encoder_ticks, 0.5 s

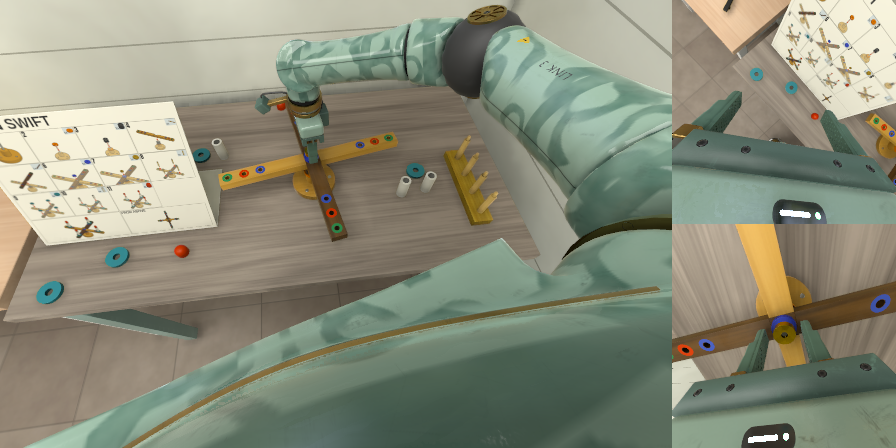R joints 83 20 -103 63 112 -84 166, 555 -151 133, 0 0 -100, 99 -12 0, 46. L joints 68 81 -59 132 94 -104 -77, 419 383 333, 47 18 -86, 35 -94 -1, 110. Torso joints 420. Base. Camera 100 -25 638, 43 -18 -89, -39 -92 0
2992,2274,878,2766,3324,1095,3935,46,2817,2973,1372,3554,3122,866,1166,110,420,0,0,2048

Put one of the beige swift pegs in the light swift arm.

2988,2293,936,2797,3314,1035,3566,46,2817,2973,1373,3554,3122,866,1166,110,420,0,0,2048
